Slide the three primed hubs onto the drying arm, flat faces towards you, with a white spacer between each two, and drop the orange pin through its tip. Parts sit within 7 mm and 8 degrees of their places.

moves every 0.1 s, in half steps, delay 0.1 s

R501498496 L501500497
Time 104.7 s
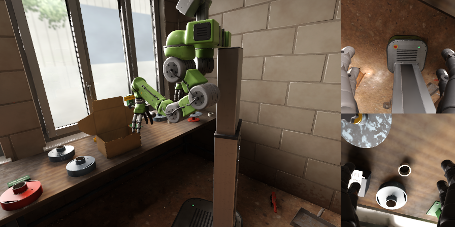C516 R514589694500600500460500409126t518426647i518574647m482574647r482426647e531538620 L451589504500600500540500591126t518574647i518426647m482426647r482574647e506554457

L491500492501500502500
L475500487501498504500
R501496497 L451502478502496506500
L430504469502496508500
L415504462505494511500
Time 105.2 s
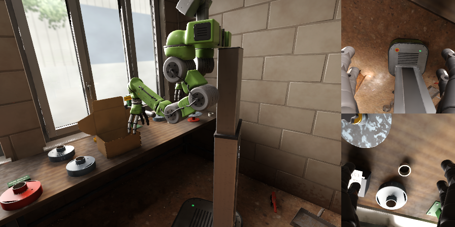C516 R514589695500600500460500409126t518426647i518574647m482574647r482426647e531537620 L444590501497600501539500592126t518574647i518426647m482426647r482574647e504555458

L411502456506494513500
L410500453504494513500e464510507
L412498452505492515500e465502502
L413496450505492517500e468500499
Re500498500 L414494447503492518500e464506499
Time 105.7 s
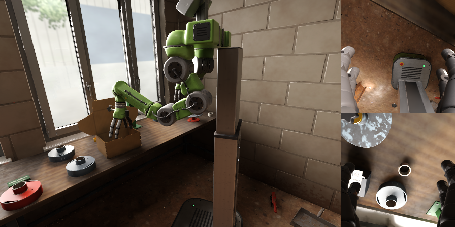C516 R514589695500600500460500409126t518426647i518574647m482574647r482426647e531537620 L421590491488599505534500594126t518574647i518426647m482426647r482574647e494558460

L416490445503492518500
L418490440505492517500
L425490442505492515500
L435488445505492515500
L448488455502494514500
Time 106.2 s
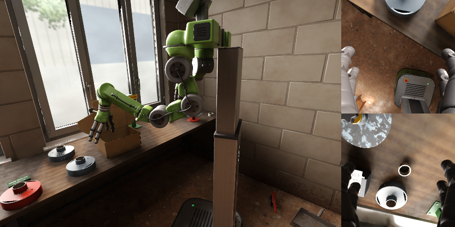C516 R514589695500600500460500409126t518426647i518574647m482574647r482426647e531537620 L397588476473596508526500597126t518574647i518426647m482426647r482574647e484560458

L465492467501496510500
L481494481502498506500
L493498492501498504500
hold
hold
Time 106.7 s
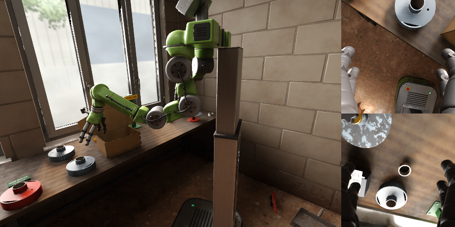C516 R514589695500600500460500409126t518426647i518574647m482574647r482426647e531537620 L390586470467594508523500597126t518574647i518426647m482426647r482574647e480560457

hold
hold
hold
L503498495
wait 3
B500501496
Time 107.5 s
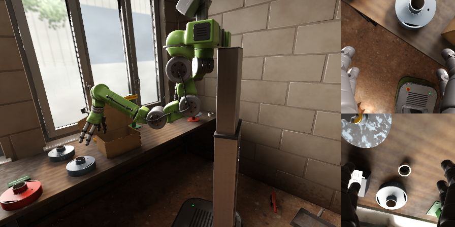C516 R514589695500600500460500409126t518426647i518574647m482574647r482426647e531537620 L390586470467594508523500597126t518574647i518426647m482426647r482574647e480560457

B501503487
B501505473
B502508460
B502511448
B503513439
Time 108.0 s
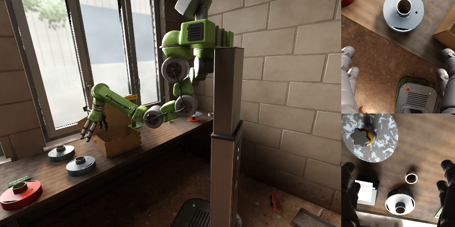C516 R527589695500600500453500412126t518426647i518574647m482574647r482426647e540537619 L387587480467594510530500595126t518574647i518426647m482426647r482574647e477560460

B503514432
B504514427
R501498496 B504515425
B504515425
B503515427
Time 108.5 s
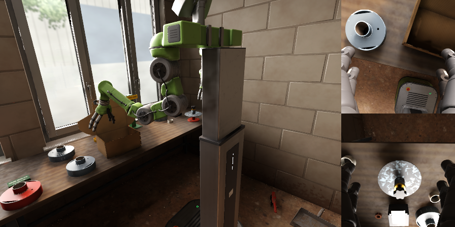C516 R575589687500600500432500426126t518426647i518574647m482574647r482426647e567537611 L385586515471594518553500585126t518574647i518426647m482426647r482574647e466560473

B503513433
B503512441
B502510450
B502508461
B501505475
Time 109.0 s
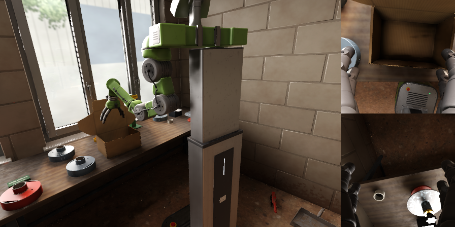C516 R618589668500600500416500446126t518426647i518574647m482574647r482426647e591537597 L391586549476594525573500569126t518574647i518426647m482426647r482574647e460560487

B501502489
hold
hold
hold
hold
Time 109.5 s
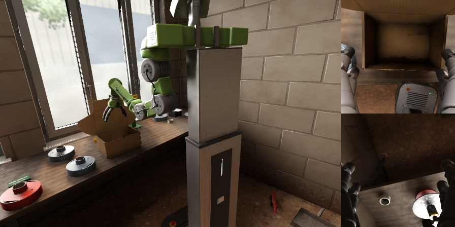C516 R623589665500600500414500449126t518426647i518574647m482574647r482426647e595537594 L393586554477594526575500566126t518574647i518426647m482426647r482574647e459560491

hold
R499504496e501504502 L499506496e499506503
R499520496e501520502 L499522498e499522503
R499536496e500536500 L499538498e499538503
R499546496e500542500 L499548498e500546500
R499548498e500540500 L499550498e502544499
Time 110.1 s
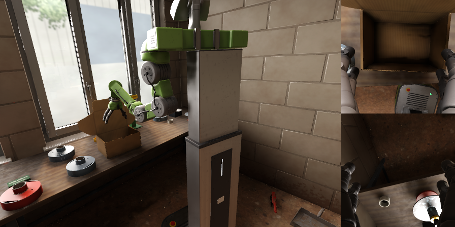C516 R623594665500600500414500449126t518426647i518574647m482574647r482426647e595542594 L393591553477594526575500566126t518574647i518426647m482426647r482574647e459565491

R499544496e500540500 L499546498e500542500
R499536496e500538500 L499540496e499540503
R499530496e501536502 L499532496e499536503
R499520496e501530502 L501522496e497530503
Re501516502
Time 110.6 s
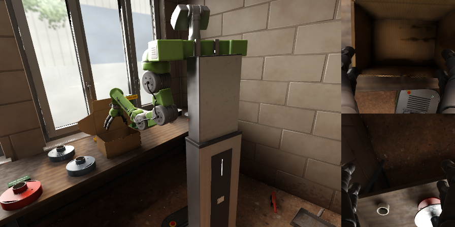C516 R623606665500600500414500449126t518426647i518574647m482574647r482426647e595553594 L393603553477594526575500566126t518574647i518426647m482426647r482574647e459576490

L499498498
hold
hold
hold
L494518502
